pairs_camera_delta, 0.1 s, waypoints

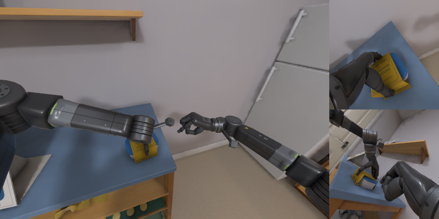R 69 94 520, -82 45 36, -57 -69 -44, 0, tips 21 44 80, 18 48 125, 6 44 74, -10 40 67, -22 39 60. L -98 149 530, -1 79 61, 42 56 -72, 96, tips 15 12 122, 21 -112 120, 4 -111 121, -12 -111 119, -28 -106 101. Base. Head 5 28. Camera 1324, -1 -82 -57

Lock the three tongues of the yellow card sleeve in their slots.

R: position x=+0 y=+0 z=+0 rotation rx=+0.5 ry=+0.3 rz=+0.2 thumb thumb_x=+0 thumb_y=+0 thumb_z=+0 index index_x=-1 index_y=+1 index_z=+0 middle middle_x=+0 middle_y=+0 middle_z=+0 ring ring_x=+0 ring_y=+0 ring_z=+0 little little_x=+0 little_y=-1 little_z=+1 | L: position x=+0 y=+1 z=+1 rotation rx=-0.6 ry=+0.2 rz=-0.2 grip=-3 thumb thumb_x=+0 thumb_y=-9 thumb_z=+3 index index_x=-1 index_y=+9 index_z=+3 middle middle_x=+0 middle_y=+4 middle_z=+1 ring ring_x=+0 ring_y=+2 ring_z=+1 little little_x=+0 little_y=+1 little_z=+0 | base forward=+0 left=+0 turn_left=+0.0 | head pan=+0.8 tilt=+0.3
